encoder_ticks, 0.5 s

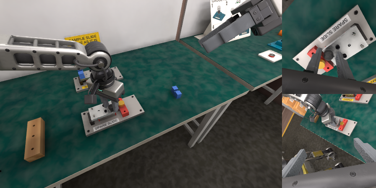R joints 64 60 -31 111 -60 89 -2, 387 -179 1152, 6 74 -67, 84 -40 -36, 110. L joints 95 25 -109 97 -87 73 -141, 438 74 894, 0 0 -100, 52 85 0, 33. Torso joints 414. Base. Camera 120 -8 1287, 68 -7 -73, -10 -100 0
2774,2734,1701,3311,1362,3058,2025,110,3130,2328,813,3149,1054,2878,448,33,414,0,0,2048

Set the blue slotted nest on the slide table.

2735,2762,1688,3344,1293,3001,2043,70,3162,2341,835,3161,1085,2911,452,33,414,0,0,2048
